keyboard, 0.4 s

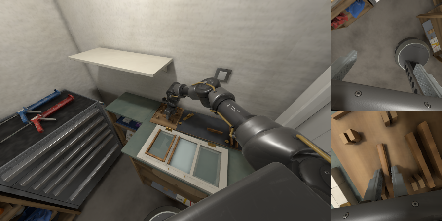R 22 644 613, -15 98 10, 57 0 82, 19. L -592 320 37, 0 100 0, 93 0 36, 110. Base. Head -21 43. Camera 678, 0 68 73, 100 0 0

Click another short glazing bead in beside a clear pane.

R> d1 r6 x19
